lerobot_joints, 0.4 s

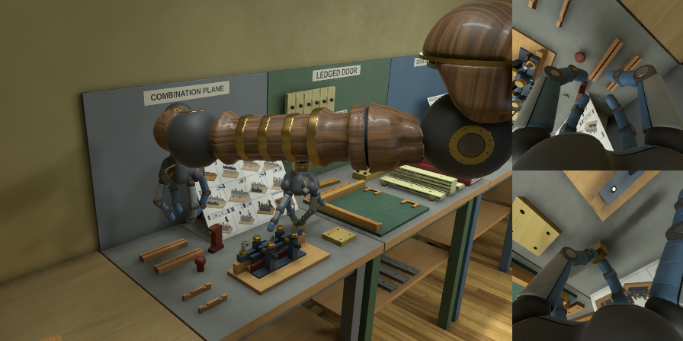R joints 21 69 -88 65 70 -82 33, 812 -95 53, 0 1 -100, 98 20 0, 10, tips 0 -14 180, 146 0 158, 0 15 179, -142 0 161. L joints 36 83 -94 64 85 -83 -66, 851 313 168, 0 0 -100, 6 100 0, 56, tips 0 38 179, 38 0 179, 0 -38 179, -38 0 179. Torso joints 396. Base. Camera -248 854 728, 76 -55 -33, -58 -81 1
{"right_j1.pos": 21.3, "right_j2.pos": 68.9, "right_j3.pos": -87.6, "right_j4.pos": 64.7, "right_j5.pos": 69.8, "right_j6.pos": -82.4, "right_j7.pos": 32.6, "right_grip.pos": 5, "right_thumb_x.pos": 0.0, "right_thumb_y.pos": -14.1, "right_thumb_z.pos": 179.5, "right_index_x.pos": 145.6, "right_index_y.pos": -0.1, "right_index_z.pos": 157.8, "right_middle_x.pos": -0.4, "right_middle_y.pos": 15.2, "right_middle_z.pos": 179.2, "right_ring_x.pos": -142.2, "right_ring_y.pos": 0.0, "right_ring_z.pos": 161.0, "left_j1.pos": 36.0, "left_j2.pos": 83.1, "left_j3.pos": -94.0, "left_j4.pos": 63.5, "left_j5.pos": 85.5, "left_j6.pos": -83.2, "left_j7.pos": -65.5, "left_grip.pos": 29, "left_thumb_x.pos": 0.0, "left_thumb_y.pos": 38.0, "left_thumb_z.pos": 178.7, "left_index_x.pos": 38.2, "left_index_y.pos": -0.2, "left_index_z.pos": 179.1, "left_middle_x.pos": 0.0, "left_middle_y.pos": -37.9, "left_middle_z.pos": 179.0, "left_ring_x.pos": -38.3, "left_ring_y.pos": -0.2, "left_ring_z.pos": 178.8, "t1.pos": 395.6, "forward.pos": 0.0, "left.pos": 0.0, "turn_left.pos": 0.0}

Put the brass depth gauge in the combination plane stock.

{"right_j1.pos": 21.5, "right_j2.pos": 69.2, "right_j3.pos": -87.3, "right_j4.pos": 65.4, "right_j5.pos": 69.9, "right_j6.pos": -83.0, "right_j7.pos": 32.9, "right_grip.pos": 0, "right_thumb_x.pos": 0.0, "right_thumb_y.pos": -2.3, "right_thumb_z.pos": 172.5, "right_index_x.pos": 137.8, "right_index_y.pos": -0.1, "right_index_z.pos": 164.0, "right_middle_x.pos": -0.4, "right_middle_y.pos": -1.1, "right_middle_z.pos": 169.7, "right_ring_x.pos": -138.8, "right_ring_y.pos": 0.0, "right_ring_z.pos": 163.9, "left_j1.pos": 36.0, "left_j2.pos": 83.1, "left_j3.pos": -94.0, "left_j4.pos": 63.6, "left_j5.pos": 85.5, "left_j6.pos": -83.2, "left_j7.pos": -65.5, "left_grip.pos": 29, "left_thumb_x.pos": 0.0, "left_thumb_y.pos": 37.9, "left_thumb_z.pos": 178.7, "left_index_x.pos": 38.0, "left_index_y.pos": 0.0, "left_index_z.pos": 179.2, "left_middle_x.pos": -0.1, "left_middle_y.pos": -37.8, "left_middle_z.pos": 179.1, "left_ring_x.pos": -38.0, "left_ring_y.pos": -0.1, "left_ring_z.pos": 178.8, "t1.pos": 395.6, "forward.pos": 0.1, "left.pos": 0.1, "turn_left.pos": 0.0}
